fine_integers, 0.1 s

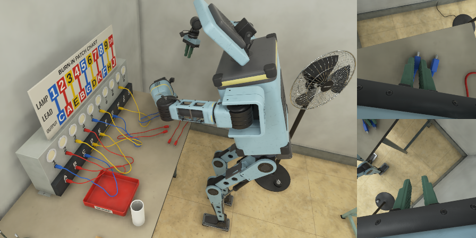R 441 -441 214, 14 21 -97, 84 -54 0, 22. L 449 -173 18, -22 -44 -87, -90 44 1, 11. Base. Camera 106 1056 1016, 18 -72 -67, -96 -28 5
44071,-44101,21428,-26385,-14385,-3338,2171,44937,-17254,1802,14217,-22634,3650,1070,0,0,0

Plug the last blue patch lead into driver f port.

44066,-44103,21428,-26384,-14384,-3336,2171,45178,-16818,4302,14730,-22353,3787,0,-1,-1,0
